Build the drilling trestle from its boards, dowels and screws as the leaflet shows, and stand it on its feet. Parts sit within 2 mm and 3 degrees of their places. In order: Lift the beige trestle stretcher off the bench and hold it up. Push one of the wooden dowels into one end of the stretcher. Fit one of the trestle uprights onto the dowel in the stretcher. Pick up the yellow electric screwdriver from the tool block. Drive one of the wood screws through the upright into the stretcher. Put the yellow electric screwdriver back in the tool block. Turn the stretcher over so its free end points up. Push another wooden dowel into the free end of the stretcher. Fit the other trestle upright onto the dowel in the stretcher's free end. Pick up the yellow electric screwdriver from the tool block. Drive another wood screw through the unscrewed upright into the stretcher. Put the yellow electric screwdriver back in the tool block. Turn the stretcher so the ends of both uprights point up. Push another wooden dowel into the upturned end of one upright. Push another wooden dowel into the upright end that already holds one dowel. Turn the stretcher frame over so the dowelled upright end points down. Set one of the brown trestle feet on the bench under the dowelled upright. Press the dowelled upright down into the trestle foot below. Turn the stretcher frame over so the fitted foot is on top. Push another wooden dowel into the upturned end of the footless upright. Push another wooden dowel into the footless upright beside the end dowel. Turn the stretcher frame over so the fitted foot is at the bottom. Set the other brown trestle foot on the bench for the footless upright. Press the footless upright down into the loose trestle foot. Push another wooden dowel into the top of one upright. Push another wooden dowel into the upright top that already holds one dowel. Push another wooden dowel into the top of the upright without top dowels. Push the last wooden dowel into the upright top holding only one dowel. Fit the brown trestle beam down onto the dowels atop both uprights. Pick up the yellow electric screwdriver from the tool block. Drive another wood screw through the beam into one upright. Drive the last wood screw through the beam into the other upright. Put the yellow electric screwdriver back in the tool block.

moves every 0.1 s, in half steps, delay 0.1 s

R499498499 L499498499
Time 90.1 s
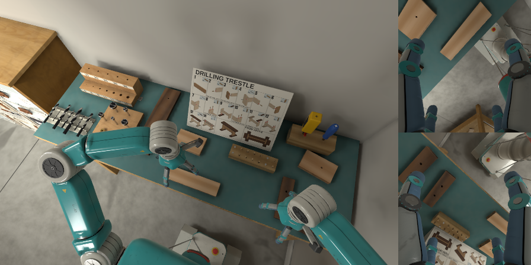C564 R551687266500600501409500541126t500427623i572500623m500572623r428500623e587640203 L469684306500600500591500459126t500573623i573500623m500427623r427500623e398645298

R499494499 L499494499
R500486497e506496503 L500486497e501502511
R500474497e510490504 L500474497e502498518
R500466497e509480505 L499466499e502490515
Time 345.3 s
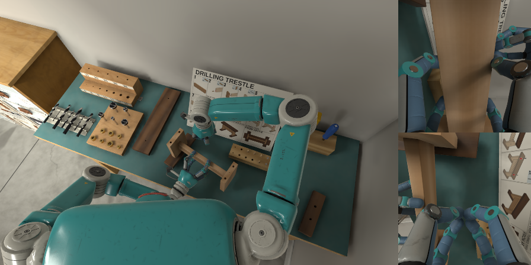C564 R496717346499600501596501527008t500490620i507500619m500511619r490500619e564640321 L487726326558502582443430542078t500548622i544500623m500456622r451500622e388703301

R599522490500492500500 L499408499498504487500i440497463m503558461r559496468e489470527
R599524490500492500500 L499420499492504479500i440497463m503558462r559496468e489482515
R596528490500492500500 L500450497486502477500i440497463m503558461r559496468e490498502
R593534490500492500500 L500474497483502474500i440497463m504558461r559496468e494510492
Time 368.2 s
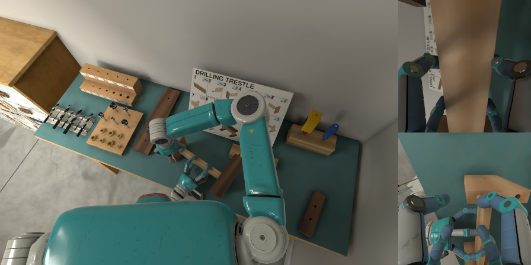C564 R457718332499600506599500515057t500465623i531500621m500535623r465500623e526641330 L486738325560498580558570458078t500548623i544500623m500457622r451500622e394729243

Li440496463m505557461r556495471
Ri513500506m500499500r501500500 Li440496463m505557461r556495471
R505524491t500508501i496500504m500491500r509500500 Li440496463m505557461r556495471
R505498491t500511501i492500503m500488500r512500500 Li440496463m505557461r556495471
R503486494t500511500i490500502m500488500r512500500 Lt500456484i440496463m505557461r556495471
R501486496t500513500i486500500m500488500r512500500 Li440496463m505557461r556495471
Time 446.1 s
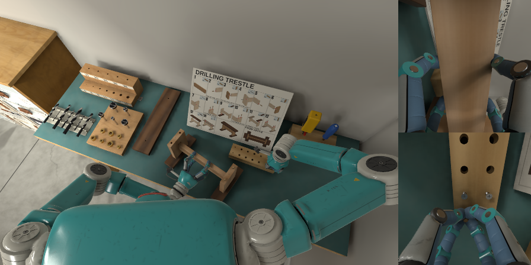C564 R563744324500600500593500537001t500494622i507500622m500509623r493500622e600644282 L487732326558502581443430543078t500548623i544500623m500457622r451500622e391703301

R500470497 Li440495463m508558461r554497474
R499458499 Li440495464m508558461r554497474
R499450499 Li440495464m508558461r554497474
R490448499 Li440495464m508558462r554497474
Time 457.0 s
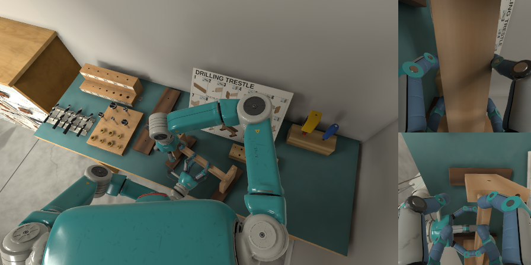C564 R458712332499600504599500516056t500465623i531500619m500535623r466500623e529644330 L487735326558502581443429542078t500548623i544500623m500457622r451500622e392704299

Ri509500507 Li440495463m508558461r554496474
R502530489i510500508 Li440495463m508558461r554496474
Ri511500508 Li440495463m508558461r554496474
R502532491i512500508 Li440495463m508558461r554496474
R502536491i513500507 Li440495463m508558461r554496474
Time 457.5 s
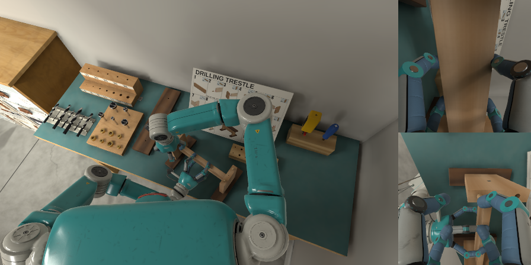C564 R458712332499600505599500515056t500465623i531500622m500535623r466500623e529644330 L487735326558502581443430542078t500548623i544500623m500457622r451500622e392704299

R502538491 Li440495463m508558461r554496474
R502540491i514500506 Li440495463m508558461r554496474
R502540491i515500506 Li440495463m508558461r554496474
R502540491i516500506 Li440495463m508558461r554496474
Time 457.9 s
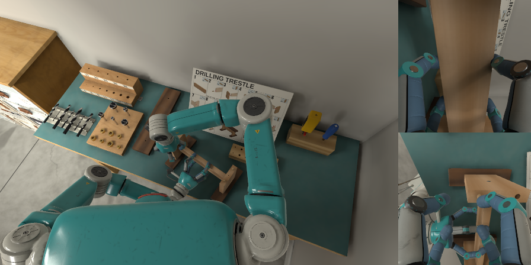C564 R458712332499600506599501515056t500465623i531500622m500535623r466500623e529644330 L487735326558502581443430542078t500548623i544500623m500457622r451500622e391704299

R504542490i517500506 Li440495463m508558461r554496474
Ri517500505 Li440495463m508558461r554496474
Ri518500505 Li440495463m508558461r554496474
Li440495463m508558461r554496474
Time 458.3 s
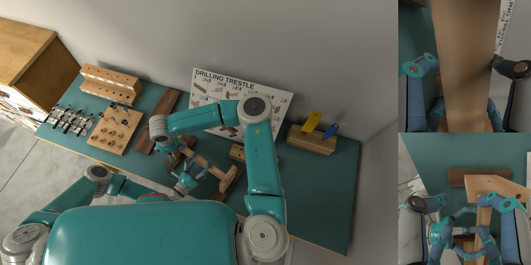C564 R458713332498600506599501515056t500465623i532500622m500535623r466500623e529644330 L487735326558502581443430542078t500548623i544500623m500457622r451500622e391704299

Ri518500506 Li440495463m508558461r554496474
R503528494t500508500i499500504m500492500r507500500 Li440495463m508558461r554496474
R503506494t500513500i491500503m500488500r511500501 Li440495463m508558461r554496474
R503490494t500513500i490500502m500488500r511500501 Li440495463m508558461r554496474
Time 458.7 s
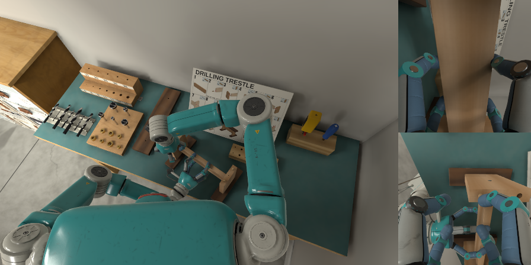C564 R458712331499600505599500516045t500471623i532500623m500530623r470500623e529644330 L487735326558502581443430542078t500548623i544500623m500457622r451500622e391704299

R501486496t500512500i488500500m500488500r512500500 Li440495463m508558461r554496474
R501480496t500506500i490500499m500495500r506500500 Li440495463m508558461r554496474
R500472497t500505500i493500500m500494500r506500500 L500496497i440495463m508558461r554496474
R515470498t500501499i496500499m500498499r503500499 Li440495463m508558461r554496474
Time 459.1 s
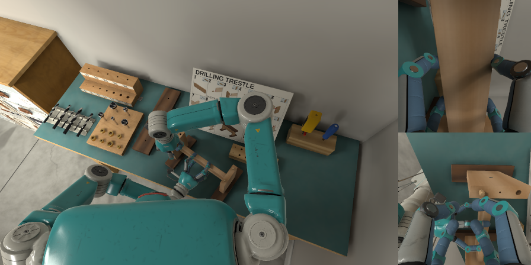C564 R458708331500600501599500516025t500482624i521500623m500520623r480500624e530642330 L487735326558502581443430542078t500548623i544500623m500457622r451500622e392704299

R550476499500498500500t500507497i491500496m500490496r511500496 Li440495463m508558461r554496474
R582486499500494500500t500501500i497500500m500498500r503500500 Li440495463m508558461r554496474
R600498497500494500500 Li440495463m508558461r554496474
R606506496499494499500m500502502 Li440495463m508558461r554496474
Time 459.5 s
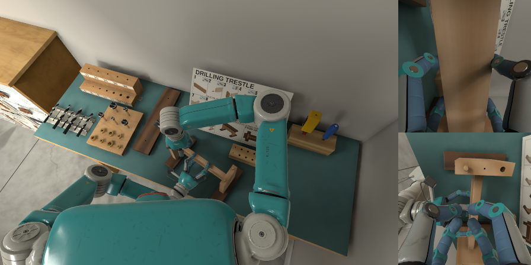C564 R474706331500600501598500519018t500485623i516500623m500516622r485500623e545640328 L487735326558502581443429542078t500548623i544500623m500457622r451500622e392704299

R610508498499494499500 Li440495463m508558461r554496474
R607508498500494500500t500499500r499500500 Li440495463m508558461r554496474
R603508496500494500500e591492453 Li440495463m508558461r554496474
R598508497500494500500e581488449 Li440495463m508558461r554496474
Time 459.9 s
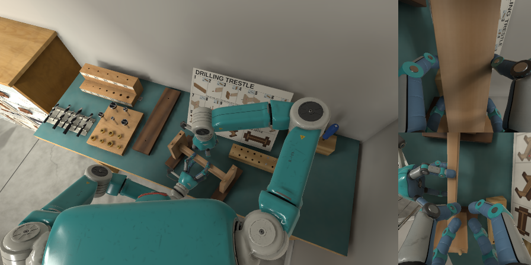C564 R498708331500600501597500524020t500483623i517500624m500517623r484500623e567639319 L487735326558502581443429542078t500548623i544500623m500457622r451500622e392704299

R588506499500494500500 Li440495463m508558461r554496474
R583508497499494499500 Li440495463m508558461r554496474
R582514499499496499500 Li440495463m508558461r554496474
R585522499500496500500 Li440495463m508558461r554496474
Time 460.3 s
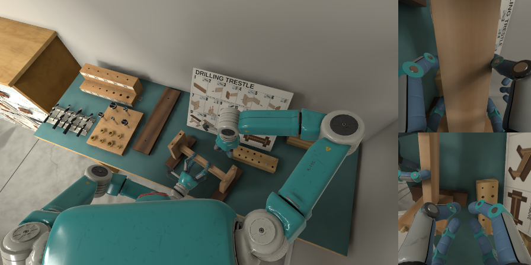C564 R517711331500600500596500528020t500483623i517500624m500517623r483500623e582638307 L487735326558502581443429542078t500548623i544500623m500457622r451500622e392704299

R592528497500494500500 Li440495463m508558461r554496474
R598534497500494500500 Li440495463m508558461r554496474
R599538498500494500500 Li440495463m508558461r554496474
R602540498500494500500 Li440495463m508558461r554496474
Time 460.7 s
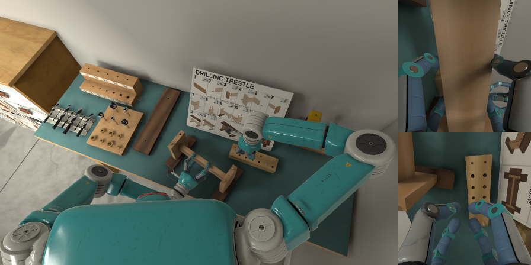C564 R535717331499600500595501531020t500483623i517500624m500517623r483500623e591638296 L487735326558502581443429542078t500548623i544500623m500457622r451500622e392704299

R602540498500494500500 Li440495463m508558461r554496474
R596536498501494499500 Li440495463m508558461r554496474
R586532497501494499500e515494465 Li440495463m508558461r554496474
R569526498500496500500 Li440495463m508558461r554496474
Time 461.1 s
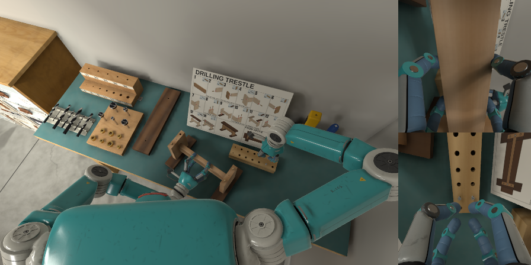C564 R559727330500600500593500536020t500483623i517500624m500517623r483500623e599638282 L487735326558502581443429542078t500548623i544500623m500457622r451500622e392704299

R545516501500498500500 Li440495463m508558461r554496474
R525508499 Li440495463m508558461r554496474
Li440495463m508558461r554496474
Li440495463m508558461r554496474
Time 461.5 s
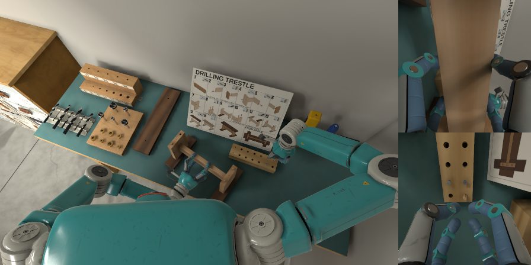C564 R566730331500600500593500537020t500483623i517500624m500517623r483500623e600638280 L487735326558502581443429542078t500548623i544500623m500457622r451500622e392704299

Li440495463m508558461r554496474
Li440495463m508558461r554496474
Li440495463m508558461r554496474
R500498497500498500500 Li440495463m508558461r554496474
R500508497 Li440495463m508558461r554496474
R500522500 Li440495463m508558461r554496474
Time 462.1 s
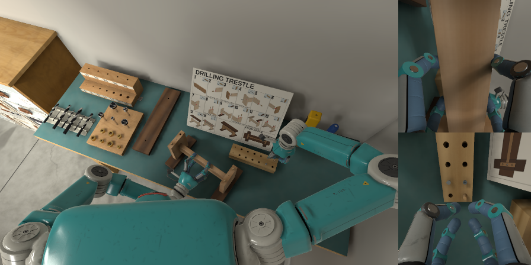C564 R566730331500600500593500537020t500483623i517500624m500517623r483500623e600638280 L487735326558502581443429542078t500548623i544500623m500457622r451500622e392704299

R500540500 Li440495463m508558461r554496474
R501550499 Li440495463m508558461r554496474
R501546499 Li440495463m508558461r554496474
R500536497 Li440495463m508558461r554496474
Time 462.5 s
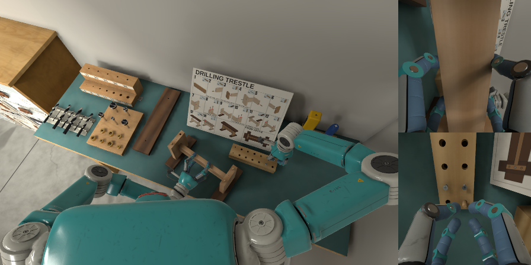C564 R566740331500600500593500538020t500483623i517500624m500517623r483500623e599644283 L487735326558502581443429542078t500548623i544500623m500457622r451500622e392704299

R500524497 Li440495463m508558461r554496474
R499514499 Li440495463m508558461r554496474
Li440495463m508558461r554496474
R500500497 Li440495463m508558461r554496474
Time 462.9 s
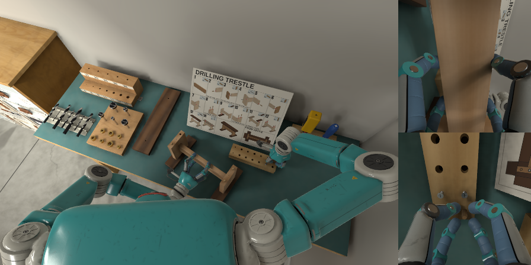C564 R566745331500600500593500538020t500483623i517500624m500517623r483500623e599646285 L487735326558502581443429542078t500548623i544500623m500457622r451500622e392704299

Li440495463m508558461r554496474
Li440495463m508558461r554496474
Rt500503500i496500500m500496500r504500500 Li440495463m508558461r554496474
Rt500505500i494500500m500495500r505500500 Li440495463m508558461r554496474
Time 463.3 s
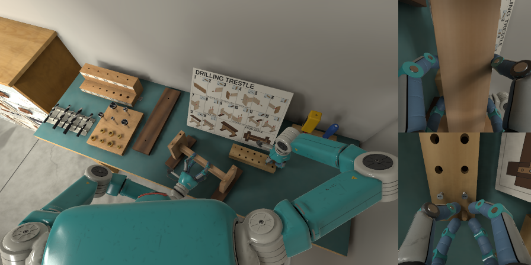C564 R566745331500600500593500538020t500484623i516500624m500517623r484500623e599646285 L487735326558502581443429542078t500548623i544500623m500457622r451500622e392704299

Rt500505500m500494500r505500500 Li440495463m508558461r554496474
Rt500505500i494500500m500494500r506500500 Li440495463m508558461r554496474
Rt500505500i494500500m500494500r506500500 Li440495463m508558461r554496474
Rt500505500i499500500m500494500r506500500 Li440495463m508558461r554496474
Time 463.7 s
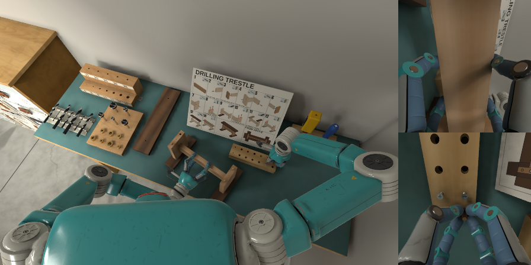C564 R566745331500600500593500538007t500490623i510500624m500510624r490500624e599646285 L487735326558502581443429542078t500548623i544500623m500457622r451500622e392704299

Rt500505500i500500499m500494499r506500499 Li440495463m508558461r554496474
Rt500504498i492500496m500492496r507500496 Li440495463m508558461r554496474
Rt500512492i479500487m500481487r519500487 Li440495463m508558461r554496474
Rt500520485i470500478m500471477r528500478 Li440495463m508558461r554496474
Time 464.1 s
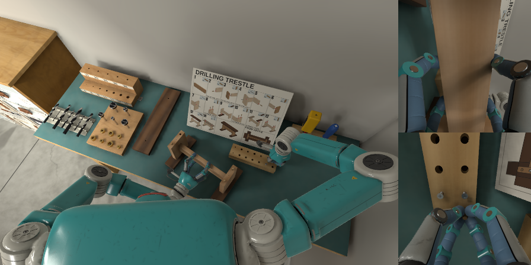C564 R566745331500600500593500538003t500491624i509500623m500508624r492500624e599646285 L487735326558502581443429542078t500548623i544500623m500457622r451500622e392704299

Rt500519486i472500480m500473479r526500480 Li440495463m508558461r554496474
Rr526500480 Li440495463m508558461r554496474
R500496500i473500480m500473479 Li440495463m508558461r554496474
R500490500i472500479m500473478r527500479 Li440495463m508558461r554496474
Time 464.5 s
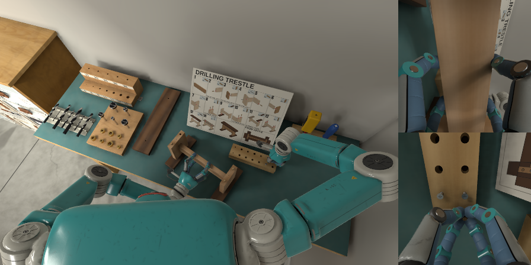C564 R566745331500600500593500538002t500492623i508500623m500507623r493500623e599646285 L487735326558502581443429542078t500548623i544500623m500457622r451500622e392704299

R499484499 Li440495463m508558461r554496474
R500474497t500519486i471500478m500472477r528500478 Li440495463m508558461r554496474
R501462499t500520486 Li440495463m508558461r554496474
R500454500i471500477m500471477r528500477 Li440495463m508558461r554496474
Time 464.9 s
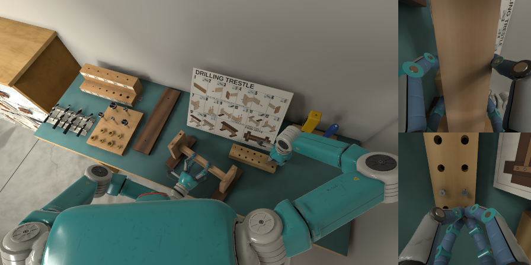C564 R566740331500600500593500538001t500492622i508500623m500507623r493500623e599643283 L487735326558502581443429542078t500548623i544500623m500457622r451500622e392704299

R496454499t500520485m500471476r529500476 Li440495463m508558461r554496474
R469462504500502500500 Li440495463m508558461r554496474
R438472511500504500500e486496530 Li440495463m508558461r554496474
R423478514500504500500 Li440495463m508558461r554496474
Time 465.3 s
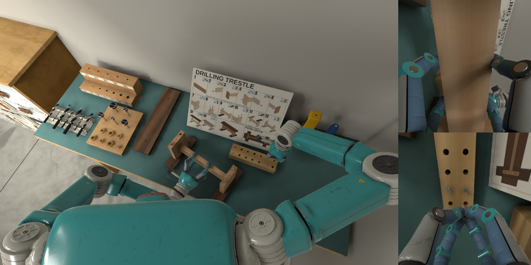C564 R559732332500600500593500536001t500492622i508500623m500507623r493500623e598640285 L487735326558502581443429542078t500548623i544500623m500457622r451500622e392704299

R419478515500506500500 Li440495463m508558461r554496474
R411470514500506500500 Li440495463m508558461r554496474
R402462516500506500500 Li440495463m508558461r554496474
R399460519500508500500 Li440495463m508558461r554496474
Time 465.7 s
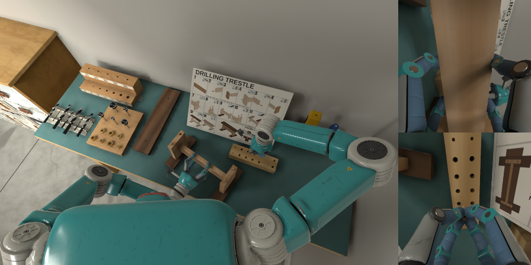C564 R540726336500600500595500532001t500492622i508500623m500507623r493500623e592642296 L487735326558502581443429542078t500548623i544500623m500457622r451500622e392704299

R397460518500508500500 Li440495463m508558461r554496474
R397458518500508500500e441498565 Li440495463m508558461r554496474
R399458519500508500500e434492564 Li440495463m508558461r554496474
R399460519500506500500 Li440495463m508558461r554496474
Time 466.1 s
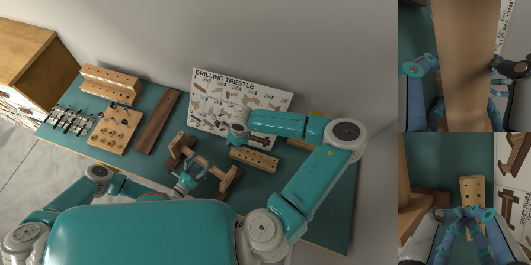C564 R520719340500600500596500527001t500492622i508500623m500507623r493500623e583643307 L487735326558502581443429542078t500548623i544500623m500457622r451500622e392704299

R397460518501506501500 Li440495463m508558461r554496474
R397458518501508501500 Li440495463m508558461r554496474
R400458518500508500500 Li440495463m508558461r554496474
R400460518500506500500 Li440495463m508558461r554496474
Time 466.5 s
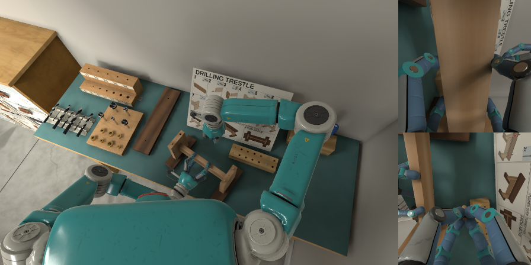C564 R495709345500600500598500521001t500492622i508500623m500507623r493500623e562641322 L487735326558502581443429542078t500548623i544500623m500457622r451500622e392704299

R400460518501506501500 Li440495463m508558461r554496474
R402462516501508501500 Li440495463m508558461r554496474
R407468516501506499500 Li440495463m508558461r554496474
R424482512501504499500 Li440495463m508558461r554496474
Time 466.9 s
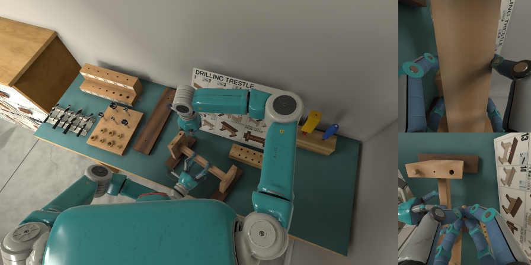C564 R473702349500600500599500516001t500492622i508500623m500507623r493500623e542639328 L487735326558502581443429542078t500548623i544500623m500457622r451500622e392704299

R444496508501504501500 Li440495463m508558461r554496474
R470506503 Li440495463m508558461r554496474
R489508501 Li440495463m508558461r554496474
R499506499 Li440495463m508558461r554496474
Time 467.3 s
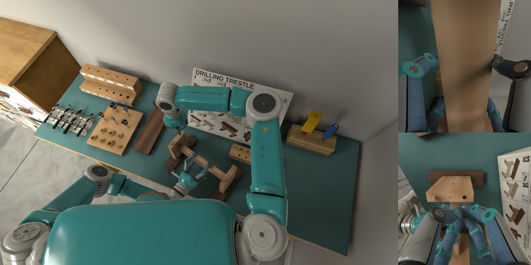C564 R465703351500600500599500514001t500492622i508500623m500507623r493500623e534641330 L487735326558502581443429542078t500548623i544500623m500457622r451500622e392704299

Ri471499477m501471476r528499477 Li440495463m508558461r554496474
Li440495463m508558461r554496474
Ri471499477m501471476r528499477 Li440495463m508558461r554496474
Ri471499477m501471475r528499477 Li440495463m508558461r554496474
R500500497i471499477m501471475r528499477 Li440495463m508558461r554496474
R499506499i471499477m501471475r528499477 Li440495463m508558461r554496474
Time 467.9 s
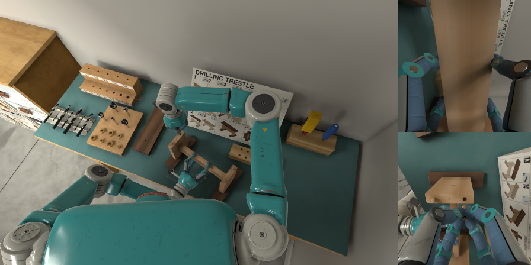C564 R465703351500600500599500515001t500492622i508500623m500507623r493500623e534641330 L487735326558502581443429542078t500548623i544500623m500457622r451500622e392704299

R499508499i471499477m501471476r528499477 Li440495463m508558461r554496474
R500506497i471499477m501471476r528499477 Li440495463m508558461r554496474
R500506497i471499477m501471476r528499477 Li440495463m508558461r554496474
R500506497i471499477m502471476r528499477 Li440495463m508558461r554496474
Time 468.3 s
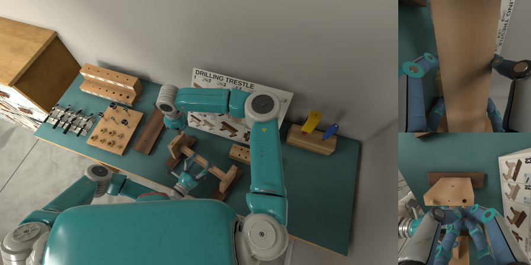C564 R465706351500600500599500515001t500492622i508500623m500507623r493500623e534642330 L487735326558502581443429542078t500548623i544500623m500457622r451500622e392704299

R500506497i471499477m502471476r528499477 Li440495463m508558461r554496474
R500506497i471499477m502471476r528499477 Li440495463m508558461r554496474
R501508499i471499477m502471476r528499477 Li440495463m508558461r554496474
R501508499i471499477m502471476r528499477 Li440495463m508558461r554496474
